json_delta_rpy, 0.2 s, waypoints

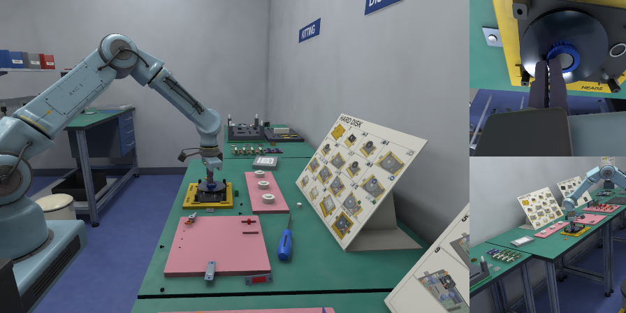R 397 -439 869, 1 1 -100, -94 -34 -1, 3. Base. Camera -508 -496 1219, 96 -3 -29, -3 -100 0

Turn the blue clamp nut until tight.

{"arm": {"position": {"x": -3.2, "y": 10.1, "z": 0.7}, "rotation": {"roll": 0.0, "pitch": 0.4, "yaw": 31.1}, "grip": 0.57}, "base": {"forward": -0.7, "left": 0.0, "turn_left": 0.0}}
